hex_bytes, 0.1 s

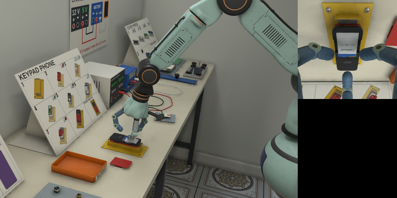R -21 598 1118, -21 98 6, -72 -11 -68, 46, tips 0 -31 133, 26 15 133, -27 15 133. Base. Camera 654, 3 38 93, 100 -9 0

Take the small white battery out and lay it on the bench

80D7FA83E8047FE81AACB800800800800800800800800800800800800
